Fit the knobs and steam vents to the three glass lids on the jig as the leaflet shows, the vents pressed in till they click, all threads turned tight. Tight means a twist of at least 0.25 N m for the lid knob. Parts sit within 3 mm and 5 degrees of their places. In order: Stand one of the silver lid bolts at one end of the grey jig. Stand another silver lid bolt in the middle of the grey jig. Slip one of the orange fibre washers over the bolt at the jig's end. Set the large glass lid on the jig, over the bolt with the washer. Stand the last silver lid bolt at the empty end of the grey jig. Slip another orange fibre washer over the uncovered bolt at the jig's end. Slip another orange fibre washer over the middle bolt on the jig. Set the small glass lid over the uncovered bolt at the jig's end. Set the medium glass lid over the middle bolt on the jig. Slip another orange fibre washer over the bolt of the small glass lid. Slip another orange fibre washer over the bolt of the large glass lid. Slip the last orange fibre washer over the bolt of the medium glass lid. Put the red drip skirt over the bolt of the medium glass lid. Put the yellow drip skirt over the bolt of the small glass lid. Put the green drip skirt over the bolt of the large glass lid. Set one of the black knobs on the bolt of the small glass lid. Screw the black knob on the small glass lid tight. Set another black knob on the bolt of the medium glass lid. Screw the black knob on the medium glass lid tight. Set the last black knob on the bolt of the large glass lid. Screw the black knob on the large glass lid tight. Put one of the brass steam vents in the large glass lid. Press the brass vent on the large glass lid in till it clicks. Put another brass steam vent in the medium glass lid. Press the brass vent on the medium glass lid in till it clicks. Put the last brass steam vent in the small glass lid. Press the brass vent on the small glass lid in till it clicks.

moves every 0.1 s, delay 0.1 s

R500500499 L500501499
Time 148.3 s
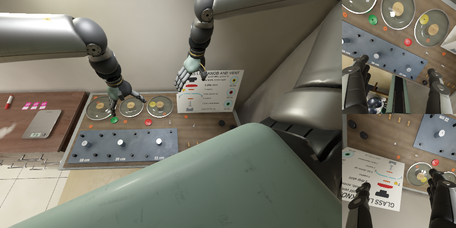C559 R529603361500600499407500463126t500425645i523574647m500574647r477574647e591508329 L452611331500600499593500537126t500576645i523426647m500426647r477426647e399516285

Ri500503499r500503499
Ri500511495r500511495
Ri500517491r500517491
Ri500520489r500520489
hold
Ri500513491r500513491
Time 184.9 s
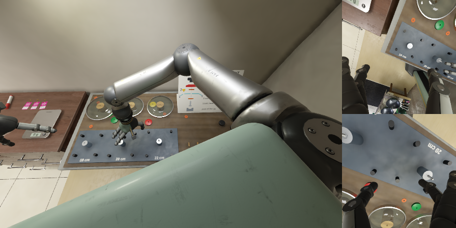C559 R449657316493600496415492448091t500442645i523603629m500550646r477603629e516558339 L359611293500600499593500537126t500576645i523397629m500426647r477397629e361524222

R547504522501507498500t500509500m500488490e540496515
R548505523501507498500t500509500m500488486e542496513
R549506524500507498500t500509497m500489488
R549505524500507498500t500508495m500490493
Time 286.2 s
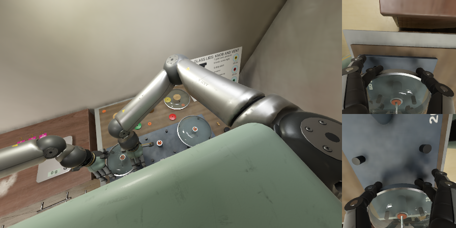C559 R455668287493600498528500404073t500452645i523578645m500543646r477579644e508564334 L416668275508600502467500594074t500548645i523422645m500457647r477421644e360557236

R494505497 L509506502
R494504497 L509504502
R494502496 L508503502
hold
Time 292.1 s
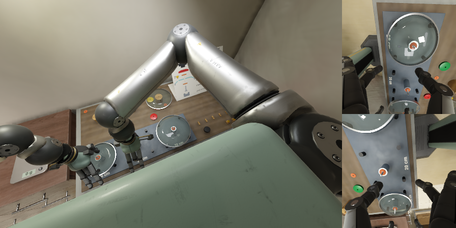C558 R457642288492600498528500404074t500454645i523602630m500545647r477601631e508545338 L415642275508600503468500595073t500546645i523400631m500455647r477398629e355546227

B487468498
B492481499
hold
hold
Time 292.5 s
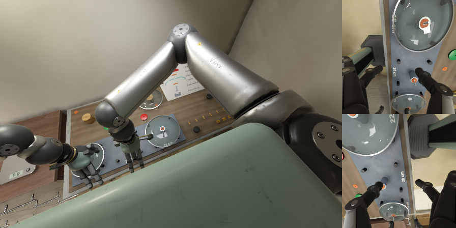C559 R457642288491600498528500404074t500454645i523602630m500545647r477601631e510545338 L414642274508600503468500595073t500546645i523400631m500455647r477398629e356546226

hold
hold
hold
hold
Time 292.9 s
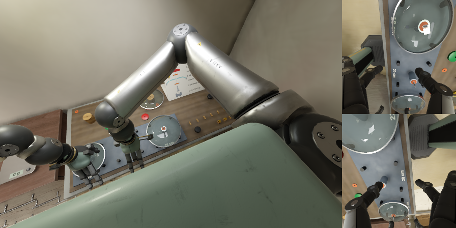C559 R458642288492600498528500404074t500454645i523602630m500545647r477601631e512545338 L415642274509600503468500595073t500546645i523400631m500455647r477398629e359546226

hold
hold
hold
hold
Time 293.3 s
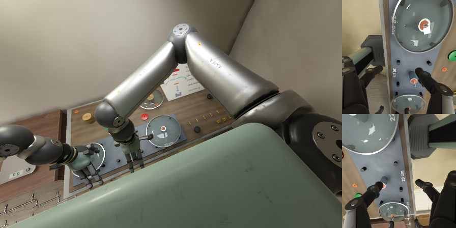C559 R457642288492600498528500404074t500454645i523602630m500545647r477601631e512545338 L415642274509600503468500595073t500546645i523400631m500455647r477398629e358546226

R505501513500501500500t500497500m500503500 L506501513500498500500t500503500m500497500
R509501528500502500500t500493500m500506500 L511501527500496500500t500506500m500494500
R513502542500503500500t500490500m500509500 L516501541500495500500t500509500m500491500
R516502549500504500500t500488500m500511500 L518501548500494501500t500511500m500489500
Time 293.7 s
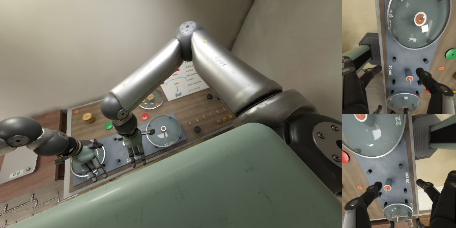C558 R460642296492600498526500403080t500451645i523602630m500548647r477601631e516545341 L418642283509600503464500593079t500549645i523400631m500452647r477398629e359545234

R516503551500504500500t500487500m500512500 L519501550500493501500t500513500m500488500
R516503551500504501500t500487500m500512500 L519502550500493500500t500513500m500488500e519496549
R515504551500504501500t500490500m500509500 L519502550501492500500t500511500m500490500
R516506551501504500500 L519503550501491500500
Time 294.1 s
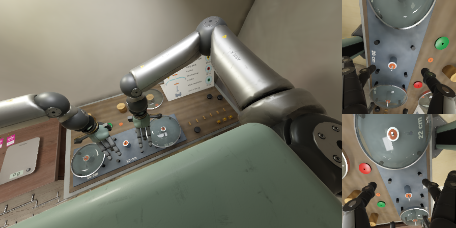C559 R466644319491600498520500402107t500437645i523602630m500562647r477601631e533544346 L426644304508600503455500589106t500562645i523400631m500438647r477398629e367545256

R515508550500504500500 L519503550501491500500
R515508552500505500500 L518503551501492500500
R516508552501505500500e519499502 L518503551500492500500
R515508551501504500500e514499501 L518504551501491500500e535502536
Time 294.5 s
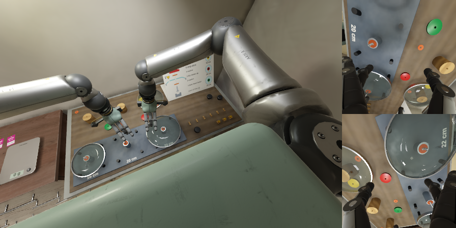C559 R473647341492600498513499401115t500433645i523602630m500566647r477601631e545545348 L434645327507600504444500583116t500567645i523400631m500434647r477398629e378546274

R514508549500504500500e510501501 L518506548501492500500
R514509547500504500500 L516508545501494500500
R514511544501503500500 L515513541501495500500
R512511543501502500500 L514515541501495501500
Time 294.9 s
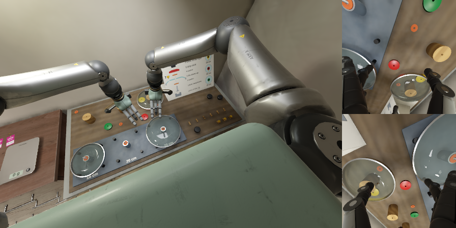C559 R479650363492600499508499400116t500432645i523602630m500566647r477601631e549545348 L441647348507600505435501576116t500568645i523400631m500434647r477398629e393547288

R512512541501502500500 L514516539501496501500
R512512541501503500500 L514516539501496500500
R511512539 L513517537501496500500
R510513533500502500500 L510517531501497500500
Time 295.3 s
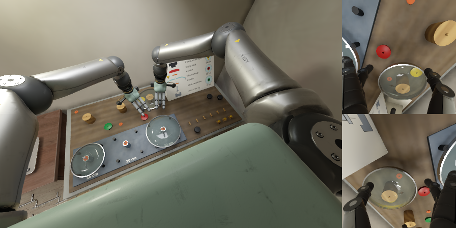C559 R484655381491600499504500400116t500432645i523602630m500566647r477601631e548548348 L448654365506600506430501571116t500568645i523400631m500434647r477398629e411553298

R506513520 L506515519
R501512506 L501512506
R500507498501500500500 L499507499
hold
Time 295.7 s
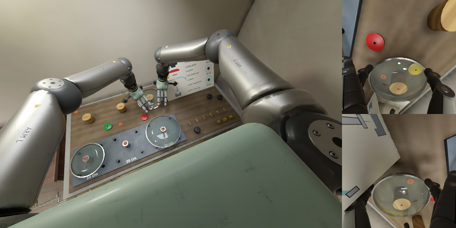C559 R487660388491600499503499400116t500432645i523602630m500566647r477601631e544553347 L450660372506600506429500570116t500568645i523400631m500434647r477398629e426559301

R500500499
hold
R500501499
hold
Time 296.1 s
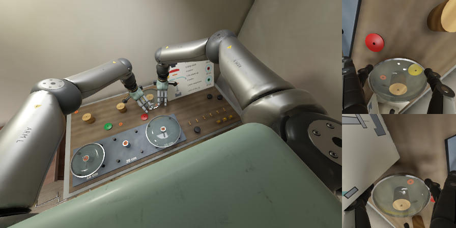C559 R487660389491600500503500400116t500432645i523602630m500566647r477601631e545553348 L450660372506600506429500570116t500568645i523400631m500434647r477398629e426560302

hold
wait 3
R499500499 L499501498
R499499498 L498500497
hold
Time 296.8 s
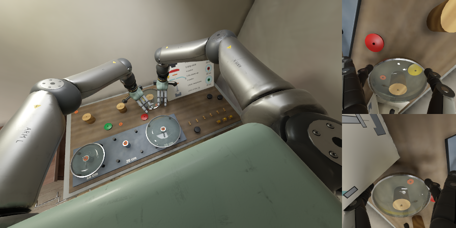C559 R486660389491600500503500400116t500432645i523602630m500566647r477601631e545553348 L450660372506600507429500570116t500568645i523400631m500434647r477398629e426560301

hold
hold
R499506500 L499506499
R498512500 L498512500
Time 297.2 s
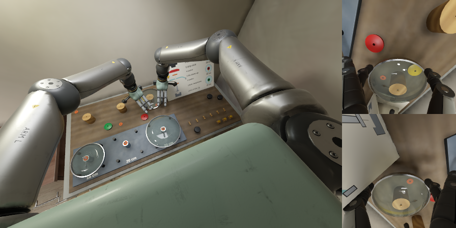C559 R486660388491600500503500400116t500432645i523602630m500566647r477601631e545553348 L450660372506600507429500570116t500568645i523400631m500434647r477398629e425560301

R498517499 L497517500
R498518499 L497519500
R499518499 L499518500
R499517498 L500516499
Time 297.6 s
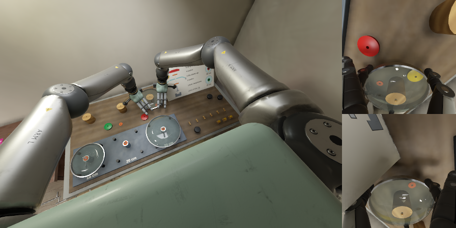C559 R485667389491600499503500400116t500432645i523602630m500566647r477601631e542557347 L449668372506600506429500570116t500568645i523400631m500434647r477398629e429564301

R498512498 L503512500
R496507497 L504508500
R494503497 L506503501
R493501495 L506501501
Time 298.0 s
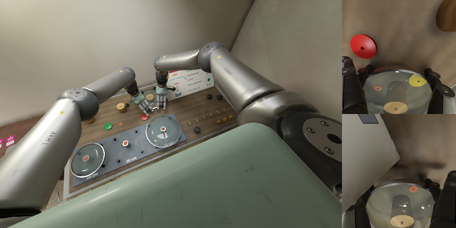C559 R484672388491600500503500400116t500432645i523602630m500566647r477601631e539561346 L450672373506600506429500570117t500568645i523400631m500434647r477398629e434568301

R493500495 L507500501500500500500
R492500495t500502500m500500499 L508500501t500499500m500501500
R492500496 L507500501m500502500
Lm500503500
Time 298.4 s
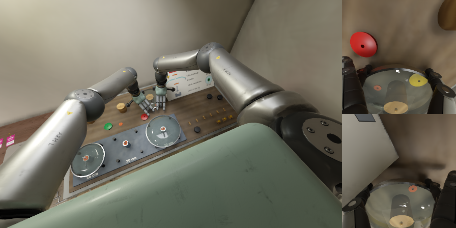C559 R484672388492600500501500400118t500430644i523602630m500566647r477601631e538561346 L450672374505600506428500569121t500570644i523400631m500432646r477398629e438570302

Rt500504501 Lt500497501
Lt500496501m500504501
Rt500505501 Lm500505501
Lt500495501
R493496496t500505502 L506496500
R492492496t500505502m500500501 L506492500t500495502m500506502
R492485494t500506502 L505485498t500494502
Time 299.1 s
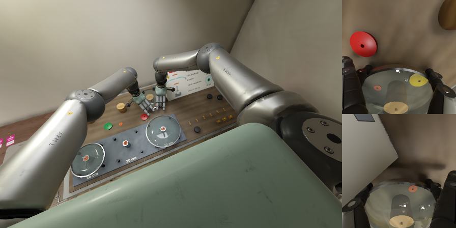C559 R484672388492600500501500400118t500430644i523602630m500566646r477601631e538561346 L450672374505600506428500569120t500570644i523400631m500432646r477398629e438569302

R491477491 L504478495m500506502
R490469485t500507502e505476504 L503469490t500492502
R489463478500498501500t500508502m500499500 L501462484m500506502
R486464469m500498500 L498463475500503499500t500491503
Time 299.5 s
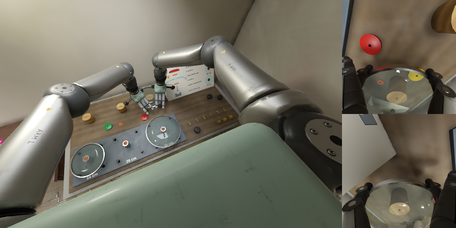C559 R483664385492600500501500400120t500430644i523602630m500567647r477601631e542555347 L450664371505600506427500569120t500571644i523400631m500433646r477398629e427562301

R483470461t500506502m500496501r500502498 L496470467t500491503
R481481453500499500500t500508502i500498501m500491502r500499500 L494482459t500490503e456484483
R479491447t500512503i500495505m500485503r500496503 L492491454e457490479
R478498445i500492507r500494505 L491497450500503499500t500489503e458494474
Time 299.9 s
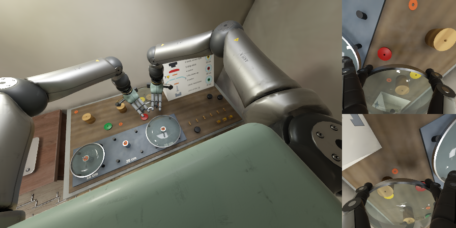C559 R478652372492600501499501400119t500429644i523602630m500566647r477600632e547547348 L445652358505600506428500569120t500571644i523400631m500433647r477398629e406553295

R477498444499499501500i500493506r500495504 L491498450t500488503m500507502
R478498445t500512503i500494505m500489502r500496503 L491498451500503499500
R478498444t500511503i500495504m500490502 L491498450t500491503i500498498m500505502
R478499444500499501500i500496503m500492502r500496502e477502496 L492498450500503499500t500492503i500499499m500508502r500501501
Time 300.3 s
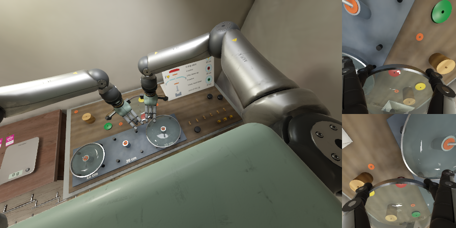C559 R472651350492600500498500400117t500429644i523593637m500564647r477593637e544548348 L438651337505600506429500570120t500571644i523399631m500433647r477398629e388552283

R478499445t500510503m500493502e473502495 L492499451500504500500t500490503i500502501m500513503r500506505
R479498445500499501500t500509503m500494502e472503493 L492499451t500487503i500505504m500515502
R479498444t500510503r500494503e469503492 L491499451i500507505m500513502r500506505
R478498445500499502500t500513503m500490502r500493504 L491498451501503499500i500505504r500506505
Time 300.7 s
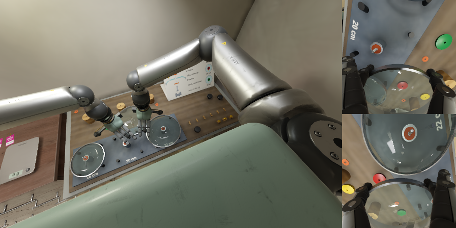C559 R465652328493600500497500400118t500429644i523589640m500564647r477590639e535551346 L431652315505600506430500571119t500572644i523404635m500436647r477401633e375552269

R479500444m500490502r500493504 L492500450i500503502m500511502r500506505
R480500449500499501500r500493504 L493501455500503499500i500501500r500507505
R482506454 L495506460i500501500m500513502r500507504
R486512469 L499512475500503500500i500503502r500504503e493503483
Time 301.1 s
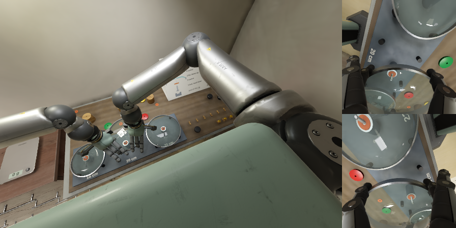C559 R458652307492600501496500400117t500428644i523589640m500563648r477588640e522553342 L425652294506600506431500572119t500573643i523411640m500437647r477407637e365552252

R491517486500499501500m500488502r500493504 L504517491t500486504i500506503m500512502r500506504
R495517495 L507516501t500487504m500510502r500507504
R496513497 L508513502t500488504i500503502m500507502r500504502
R495506496 L507507501t500488504i500503502m500506501r500503502
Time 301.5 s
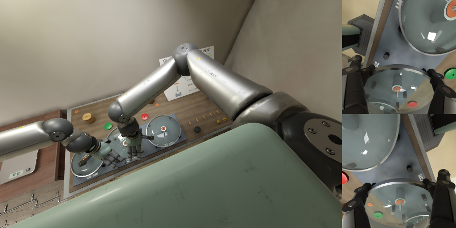C559 R456659300493600501496500400117t500428643i523589640m500562648r477587641e516559339 L422659287506600505431500572118t500574643i523416642m500438648r477410639e363556247

R494501496m500491502r500493504 Lt500487504i500503501m500507501r500505503
Lt500485505i500501500m500510502r500507504
Lt500484505i500501500m500511502r500505503
Li500503501r500505503
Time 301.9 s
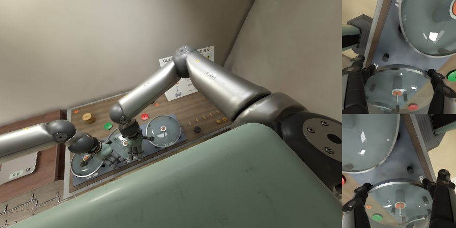C559 R456661300493600501496500400117t500427643i523589640m500561648r477586641e516560339 L422661287506600505431500573118t500575643i523419644m500439648r477411640e363557247

Lm500509501r500506503
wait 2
R497499495 L509499501r500507504
R498500494 L510499500
L509499500
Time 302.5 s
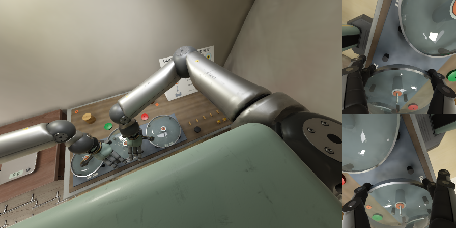C559 R456661300492600500496500400117t500427643i523589640m500561648r477586641e516560339 L422661287506600505431500573118t500575643i523422645m500439648r477412640e363557247

hold
R496498496
hold
hold
R496501496 L507501502
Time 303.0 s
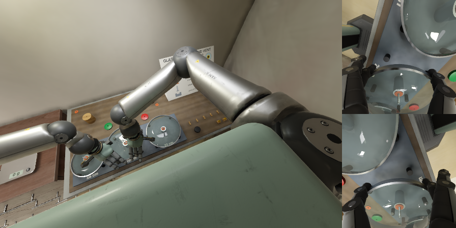C559 R457661299492600500496500400117t500427643i523589640m500561648r477586641e516560339 L423661287506600505431500573118t500575643i523422645m500439648r477412640e363557247

R496503496 L507503501
R496504496 L507503501
R496503496 L507503501
R496503496 L507503502
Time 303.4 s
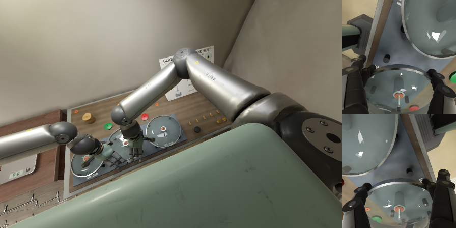C559 R457663299492600500496500400116t500427643i523589640m500561649r477586641e516561339 L423663286506600505431500573118t500575643i523422645m500439648r477413640e364558247

R495502497 L507502502
R495502497 L507501502
R495502497 L507501502
L507501502
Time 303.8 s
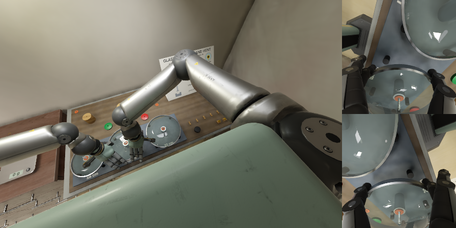C559 R457664299492600500496500400116t500427643i523589640m500561649r477586641e516562338 L423665286506600505431500573118t500575643i523422645m500439648r477413640e364559247

R495500497 L507501502
Rt500516504m500492501r500494503
hold
hold
R496500496 L507500502
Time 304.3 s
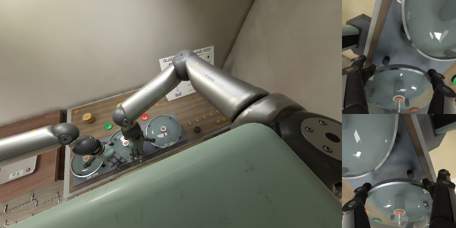C559 R457665299492600500496500400116t500427643i523589640m500561648r477586641e516563338 L423665286506600505431500573118t500575643i523422645m500439648r477413640e364560247

R496502496 L507502502
R495504497r500493504 L507504502
R495505497 L507505502
R495505496 L507505501
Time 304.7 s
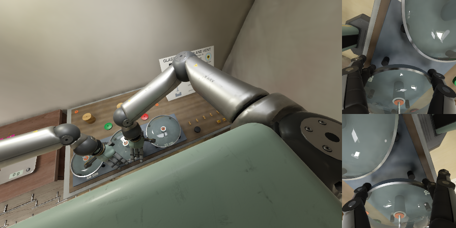C559 R457667299492600501496500400116t500427643i523589640m500561648r477586641e516564338 L423667286506600505431500573118t500575643i523422645m500439648r477413640e364561248

R495505496 L507505501
R495504497r500494503 L507504502
R495503497 L507503502
hold
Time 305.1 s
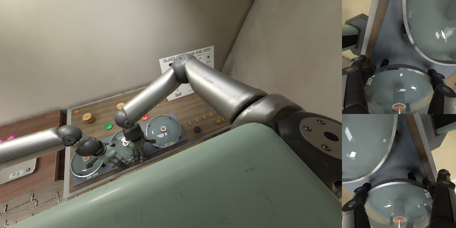C559 R457669299493600500496500400116t500427643i523589640m500561648r477586641e516566338 L423670286506600505431500573118t500575643i523422645m500439648r477412640e364562248

hold
R497500497 L505500501
R499500498 L503500501
R500499498 L502500500
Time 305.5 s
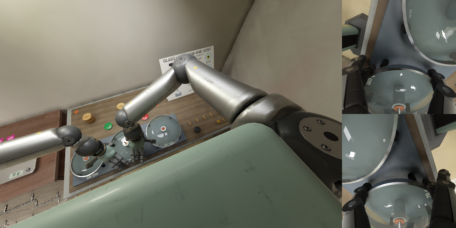C559 R457670299492600500496500400115t500428644i523589640m500561648r477586641e516566338 L423670286506600505431500573118t500575643i523422645m500439648r477412640e364562247

R501499498r500493504 L501499500
R501500499 L501499500
R501500499 L501500500
R501500499t500510502m500497500 L501500499
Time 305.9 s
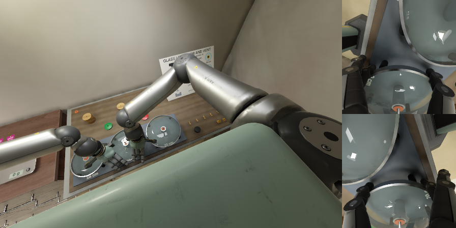C559 R457670299492600500497500400107t500433645i523589640m500557649r477585642e517566338 L422670286506600506432500574114t500571644i523422645m500440648r477412640e364562246

R502500499t500508502m500499500 L501500498m500509502
R503500498t500505502m500503500r500496502 L501500498t500490502m500506501
R504500498t500503501i500501499m500505499r500498501 L500500497t500494501m500501500
R504500498t500501500i500503498m500505499r500502499 Lt500497501i500498499m500497500r500503502
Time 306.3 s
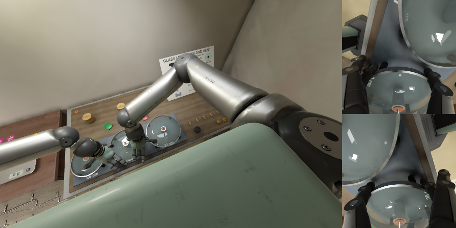C559 R458669299492600500497500400105t500435646i523589640m500557649r477583643e517566338 L421670286506600506432500574104t500566646i523422645m500445649r477415642e363562245

Rt500497499i500514489m500508498r500523484 Lt500499500i500494497m500495499r500501500
Ri500515488r500521485 L502500499t500503499i500476484m500489498r500479484
Rt500496499i500511491r500516488 Li500481488m500491498r500480485
Ri500504496 Li500483488
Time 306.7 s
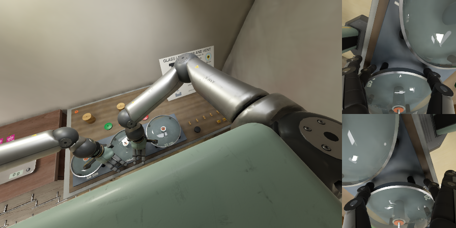C559 R459669299492600500497500400114t500433645i523600632m500565647r477600631e518566339 L421670285506600506432500574111t500567645i523410638m500438648r477409637e363562245

Rt500499499i500501499 Lt500502499i500492494r500494496
Rt500501500i500501499 Lt500501499i500496497r500498499
Ri500504497 Li500498498
R501496499 L501497499
